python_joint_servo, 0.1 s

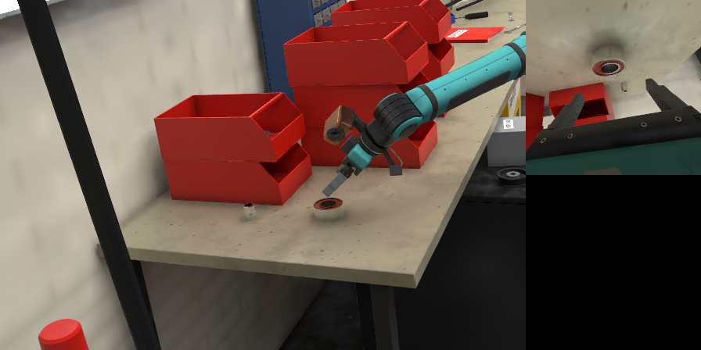R joints -47 15 85 -40 50 60, 730 564 95, 72 6 -69, -9 100 0, 110. Camera 107 2045 751, 45 -82 -36, -89 -43 -15
arm.servo_j([-0.826, 0.263, 1.480, -0.696, 0.870, 1.055])
arm.gripper.move(0.110)

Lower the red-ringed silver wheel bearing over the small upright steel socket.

arm.servo_j([-0.832, 0.251, 1.498, -0.696, 0.873, 1.063])
